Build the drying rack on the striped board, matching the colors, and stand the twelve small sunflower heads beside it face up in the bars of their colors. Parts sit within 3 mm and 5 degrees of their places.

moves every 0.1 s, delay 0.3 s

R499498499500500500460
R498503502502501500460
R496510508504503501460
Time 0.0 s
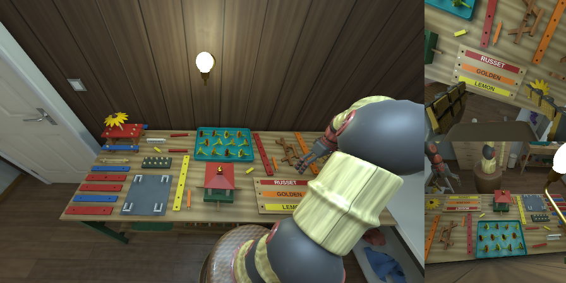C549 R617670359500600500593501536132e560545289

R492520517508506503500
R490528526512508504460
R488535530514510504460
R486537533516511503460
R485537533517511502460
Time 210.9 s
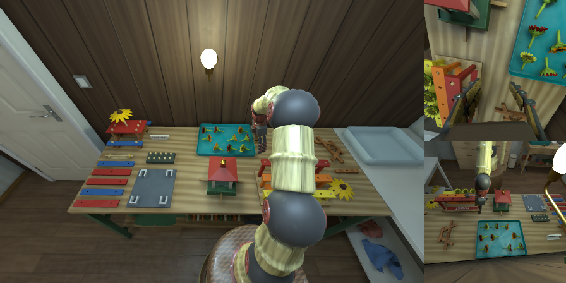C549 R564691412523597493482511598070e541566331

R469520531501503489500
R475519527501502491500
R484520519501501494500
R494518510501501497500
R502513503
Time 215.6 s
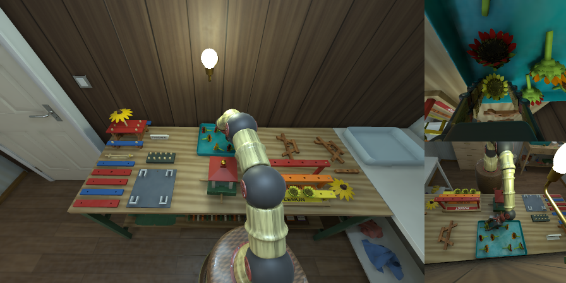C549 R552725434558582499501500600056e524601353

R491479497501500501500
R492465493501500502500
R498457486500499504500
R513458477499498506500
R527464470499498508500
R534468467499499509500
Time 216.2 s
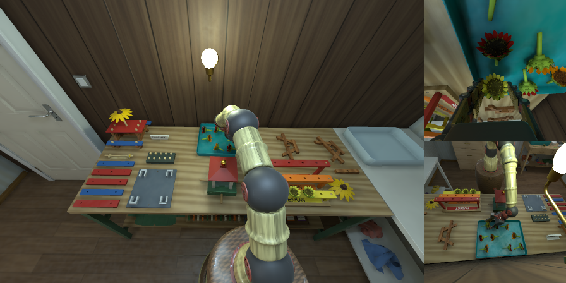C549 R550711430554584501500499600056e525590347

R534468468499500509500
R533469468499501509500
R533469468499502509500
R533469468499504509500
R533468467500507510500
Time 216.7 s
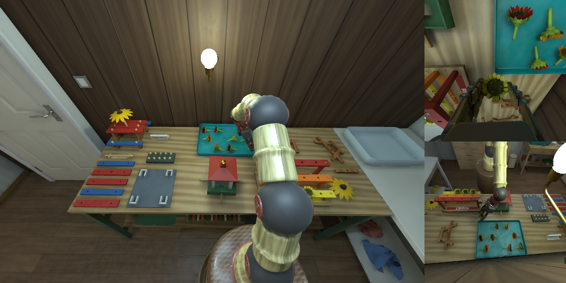C549 R565696416541591501498499600056e537568331

R533468467500509510500
R533468467500511510500
R533470467501513510500
R534472467501513510500
R536477466502511511500
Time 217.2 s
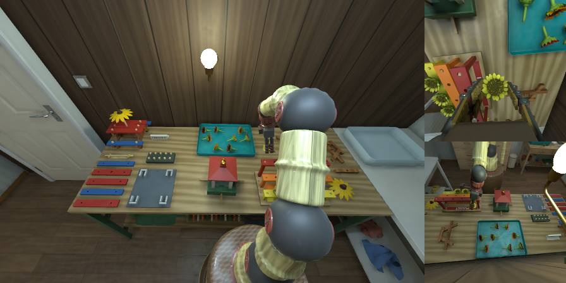C549 R585678397521598498514499599056e549554314

R537483464502508512500
R538490463503503512500
R539495463503499513500
R539503463503495513500
R539508464503493513500
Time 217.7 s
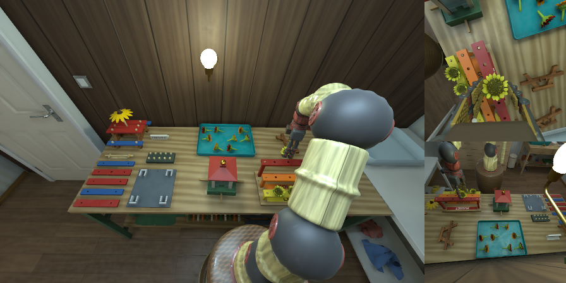C549 R602670381501600500528499596056e559548300

R538512464503492514500
R538513464502491514500
R538514464502491515500
R537515465502492515500
R535516466501492515500
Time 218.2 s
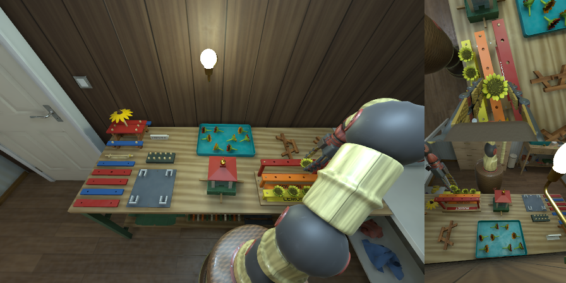C549 R624675363474596504516500599056e576553297

R532516467501493514500
R526515473500495512500
R519513480500496509500
R510511488500497505500
R504510494
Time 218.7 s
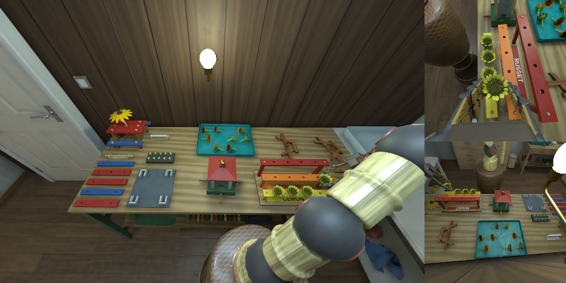C549 R641684346448585502503500600056e600568298

R500506497
R500503498500500500500
hold
hold
hold
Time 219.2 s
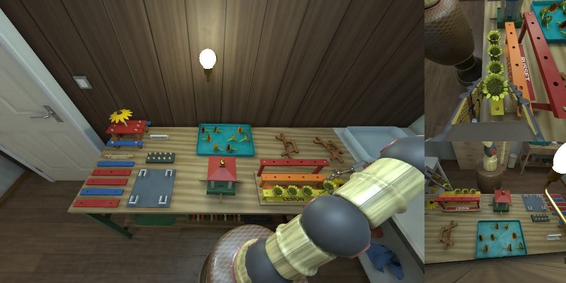C549 R645689343444583500500500600056e606574299

hold
hold
hold
R499498499
R498498499
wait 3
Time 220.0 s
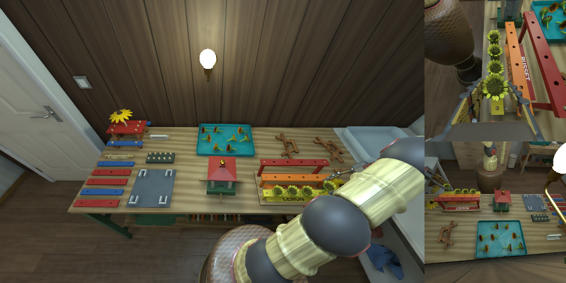C549 R645689343444583500500500600056e606574299

hold
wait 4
R500500499
R500501499
R499502499
R499503500
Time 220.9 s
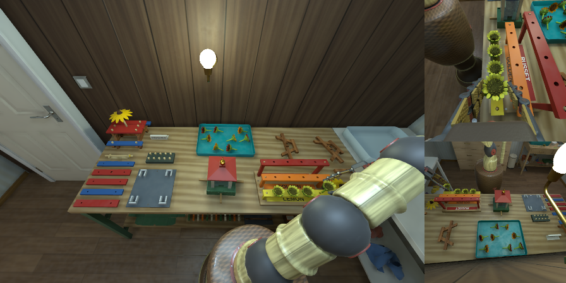C549 R644689343444583500500500600056e606574299

R499503500
R500503500501500500500
R500503499
R499503498
R499503499
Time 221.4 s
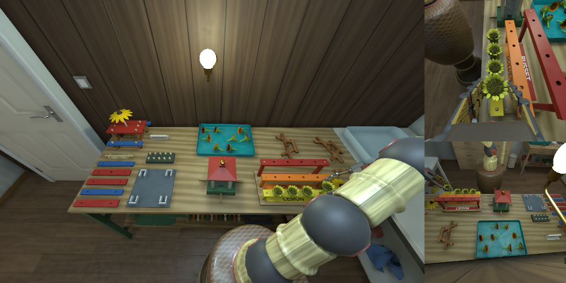C549 R644692344443583501500500600056e607575300

R499504499
R499504499
R499504499
R500504499
R500504498
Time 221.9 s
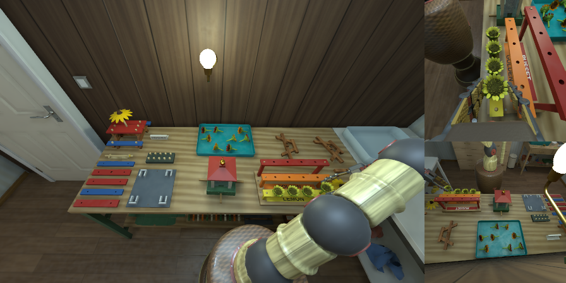C549 R644695344443582501500499600056e608577300

R499504498
R499504499
R499504499
R500503499
R500503498
